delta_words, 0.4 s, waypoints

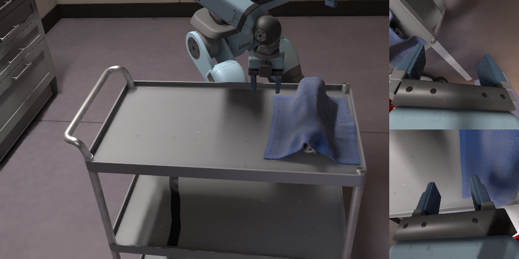R 150 699 1144, 0 100 0, 98 0 -18, 56. L 424 566 1430, 0 100 0, 82 0 58, 94. Camera 1680, -5 59 81, 100 8 0

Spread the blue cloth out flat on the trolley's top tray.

R right 23 down 79 near 12 cw 2 L right 0
